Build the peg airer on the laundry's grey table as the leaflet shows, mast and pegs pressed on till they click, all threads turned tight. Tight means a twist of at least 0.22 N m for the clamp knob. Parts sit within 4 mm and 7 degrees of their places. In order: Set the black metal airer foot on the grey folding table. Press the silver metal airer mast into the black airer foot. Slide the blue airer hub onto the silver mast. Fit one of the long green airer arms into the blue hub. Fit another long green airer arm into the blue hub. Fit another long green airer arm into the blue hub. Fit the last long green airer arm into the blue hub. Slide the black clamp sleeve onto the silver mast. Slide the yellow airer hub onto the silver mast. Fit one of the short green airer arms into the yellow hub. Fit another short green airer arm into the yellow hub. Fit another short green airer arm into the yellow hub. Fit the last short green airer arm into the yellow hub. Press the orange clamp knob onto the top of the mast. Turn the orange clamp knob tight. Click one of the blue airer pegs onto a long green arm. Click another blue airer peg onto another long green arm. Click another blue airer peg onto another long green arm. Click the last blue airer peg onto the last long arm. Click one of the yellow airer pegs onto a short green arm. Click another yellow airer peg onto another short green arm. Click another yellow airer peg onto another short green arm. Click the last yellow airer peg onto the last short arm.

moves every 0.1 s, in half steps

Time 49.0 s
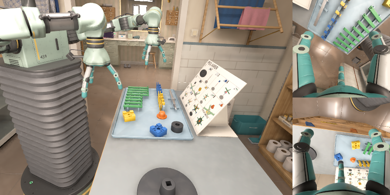C525 R457559400500600500537500593142t500418647i571541647m429541647e398507362 L511553499500600500463500407142t500582647i571459647m429459647e466505552

R498498500 L496498499
R498492500 L496492499
R496478499e504482503 L496478499e504482490
R496458501e504464503 L498458500e503464492
R496444501e504448503 L498442500e503448492
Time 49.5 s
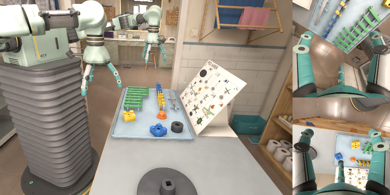C525 R457557400500600500537500593142t500418647i571541647m429541647e398504362 L511551499500600500463500407142t500582647i571459647m429459647e466502552

R496442499e504446503 L496440501e503444492
R496450499e504452503 L496450501e503450492
R498464500e504466503 L496466499
hold
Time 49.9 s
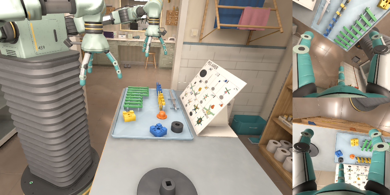C525 R457547400500600500537500593142t500418647i571541647m429541647e398495362 L511541499500600500463500407142t500582647i571459647m429459647e466492552

L498494500
R498498500
hold
hold
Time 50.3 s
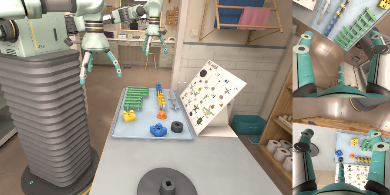C525 R458547400500600500537500593142t500418647i571541647m429541647e398494362 L512540499500600500463500407142t500582647i571459647m429459647e466492552

hold
B501498500
B505494502
B511487503
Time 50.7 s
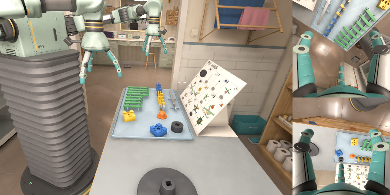C525 R458546399500600500537500593142t500418647i571541647m429541647e399494360 L512540498500600500463500407142t500582647i571459647m429459647e466492551

B517479505
B523472507
L498498489 B528466508
B533461509
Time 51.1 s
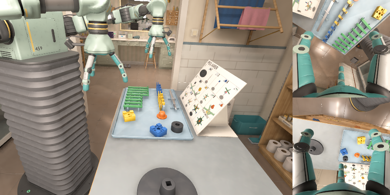C525 R465547384500600500535500594142t500418647i571541647m429541647e406495347 L517540484500600500465500406142t500582647i571459647m429459647e470492538

B536456510
B539452511
B542450512
B544448513
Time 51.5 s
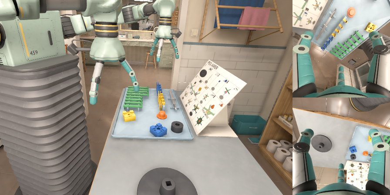C525 R477546363500600500532500595142t500418647i571541647m429541647e418494324 L525540465500600500468500405142t500582647i571459647m429459647e476492518

B544447513
B544446513
B544447512
B542449512
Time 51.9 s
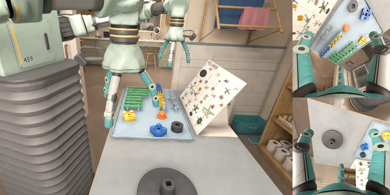C525 R491547339500600500528500596142t500418647i571541647m429541647e434494298 L535540442500600500472500404142t500582647i571459647m429459647e484492494

B539453511
B536457510
B532461509
B528466508
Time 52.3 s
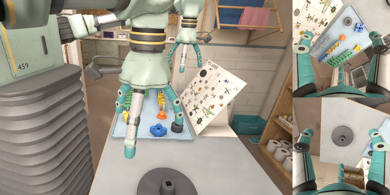C525 R503547320500600500525500597142t500418647i571541647m429541647e447494277 L544540425500600500475500403142t500582647i571459647m429459647e491492475

B523472507
B517479505
B511486503
B506494502
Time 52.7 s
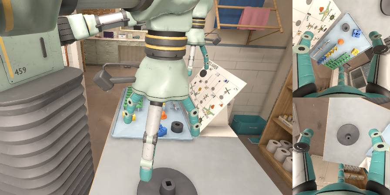C525 R508547312500600500524500597142t500418647i571541647m429541647e454494267 L548540417500600500476500403142t500582647i571459647m429459647e495492466

hold
hold
hold
hold
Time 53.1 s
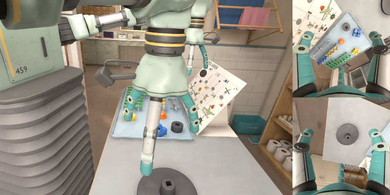C525 R508546314500600500524500597142t500418647i571541647m429541647e455494267 L547540419500600500476500403142t500582647i571459647m429459647e495492465

hold
hold
hold
hold
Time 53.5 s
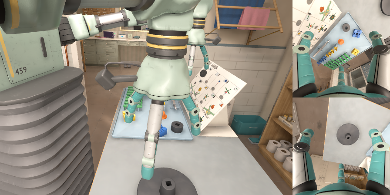C525 R508547313500600500524500597142t500418647i571541647m429541647e455494267 L548540418500600500476500403142t500582647i571459647m429459647e495492465

hold
hold
hold
hold
